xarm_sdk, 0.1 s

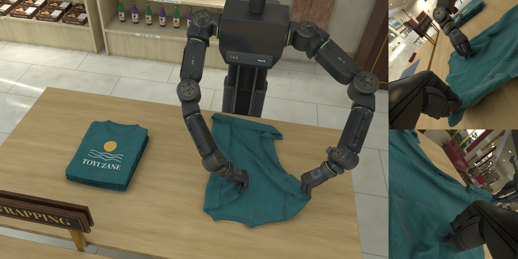R 532 48 841, 9 18 -98, -30 94 14, 0, tips 14 30 105, 19 43 106, 3 41 107, -11 38 102, -23 40 92. L 559 288 931, 0 0 -100, -36 93 0, 0, tips 11 -38 104, 18 -40 105, 3 -41 107, -11 -38 102, -24 -40 92. Base. Camera 1432 15 2055, -69 -13 -71, -20 98 1
right.set_servo_cartesian([532.0, 47.7, 840.6, 171.8, 8.1, -163.3])
right.set_gripper_position(0)
right.move_thumb(13.5, 30.5, 104.9)
right.move_index(18.6, 42.7, 105.7)
right.move_middle(2.8, 41.2, 106.5)
right.move_ring(-11.0, 38.0, 101.7)
right.move_little(-23.3, 39.7, 91.8)
left.set_servo_cartesian([559.2, 288.1, 931.5, -179.9, -0.1, -158.7])
left.set_gripper_position(0)
left.move_thumb(10.6, -38.5, 103.7)
left.move_index(18.0, -40.0, 104.8)
left.move_middle(2.6, -41.5, 106.8)
left.move_ring(-10.7, -38.4, 102.3)
left.move_little(-23.6, -39.9, 92.1)
base.move(0.0, 0.0, 0.0)

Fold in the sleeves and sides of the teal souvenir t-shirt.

right.set_servo_cartesian([531.8, 51.4, 832.3, 171.9, 8.1, -163.3])
right.move_thumb(17.6, 66.9, 83.7)
right.move_index(14.8, 21.2, 94.5)
right.move_middle(5.1, 28.9, 99.5)
right.move_ring(-11.0, 37.8, 101.6)
right.move_little(-22.6, 39.8, 91.7)
left.move_thumb(17.5, -70.2, 83.7)
left.move_index(15.3, -20.1, 93.9)
left.move_middle(5.1, -28.6, 99.2)
left.move_little(-23.5, -39.8, 92.1)
